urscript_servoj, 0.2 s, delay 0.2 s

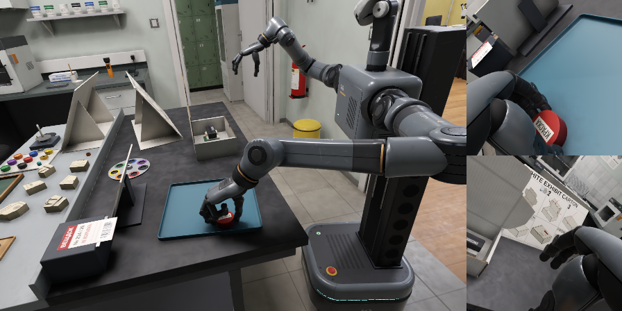R joints 26 83 14 135 76 -91 49, 489 -288 248, 20 0 -98, 98 0 20, 73, tips 17 2 124, 28 91 125, 6 92 125, -17 92 121. L joints 18 97 -22 115 73 -50 36, 571 409 24, 1 1 -100, -100 2 -1, 43, tips 17 -16 124, 26 -76 125, 6 -76 125, -13 -42 57. Torso joints 511. Base. Camera 498 936 500, 6 -87 -48, -100 -2 -8
servoj([0.4468, 1.4567, 0.2512, 2.3535, 1.3284, -1.5798, 0.8574]) # right
rq_move(61) # right
set_thumb([0.017, 0.002, 0.124]) # right
set_index([0.028, 0.091, 0.125]) # right
set_middle([0.006, 0.092, 0.125]) # right
set_ring([-0.017, 0.092, 0.121]) # right
servoj([0.3130, 1.6870, -0.3913, 2.0103, 1.2663, -0.8718, 0.6216]) # left
rq_move(141) # left
set_thumb([0.017, -0.016, 0.124]) # left
set_index([0.026, -0.076, 0.125]) # left
set_middle([0.006, -0.076, 0.125]) # left
set_ring([-0.013, -0.042, 0.057]) # left
set_torso([0.511])
set_base([0.000, 0.000, 0.0000])

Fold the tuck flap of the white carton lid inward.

servoj([0.9072, 1.3670, -0.1785, 2.2262, 1.2428, -1.5684, 0.8691]) # right
rq_move(128) # right
set_thumb([0.017, 0.013, 0.124]) # right
set_index([0.026, 0.076, 0.125]) # right
set_middle([0.006, 0.075, 0.125]) # right
set_ring([-0.015, 0.075, 0.121]) # right
servoj([0.3823, 1.7105, -0.3452, 2.0150, 1.3615, -0.9570, 0.5813]) # left
rq_move(179) # left
set_thumb([0.018, -0.029, 0.122]) # left
set_index([0.025, -0.069, 0.124]) # left
set_middle([0.006, -0.068, 0.123]) # left
set_ring([-0.013, -0.041, 0.057]) # left
set_base([0.000, 0.000, -0.0003])
